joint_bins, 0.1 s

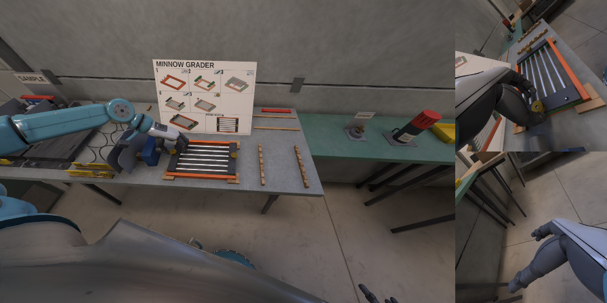R joints -29 73 -54 123 -49 -75 -132, 212 -399 782, 84 22 -49, 0 -91 -42, 96, tips 15 -12 123, 21 106 124, 4 106 125. L joints 48 79 -60 106 106 -46 -48, 421 336 900, 1 -2 -100, -50 86 -2, 45, tips 15 -17 125, 24 -76 126, 7 -76 126. Torso joints 321. Base. Head 18 52. Camera 134 24 1370, 58 19 -79, 32 -95 0

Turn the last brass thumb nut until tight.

128 128 128 128 128 128 128 255 128 128 128 128 128 128 128 128 128 129 125 128 125 126 127 131 116 128 128 128 128 128 128 128 128 128 128 128 128 128 128 128
